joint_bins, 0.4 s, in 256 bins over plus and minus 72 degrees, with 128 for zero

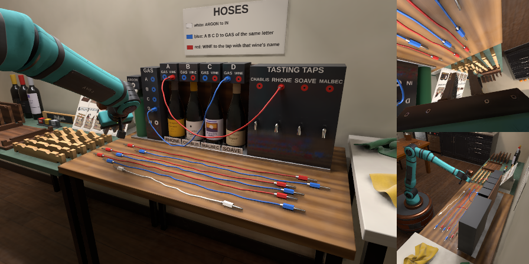R joints -12 9 106 57 46 -88, 778 294 137, 32 69 -65, -91 42 0, 25. Camera 99 -403 427, 86 41 -32, 42 -91 -3

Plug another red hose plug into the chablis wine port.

130 147 110 127 144 115 57
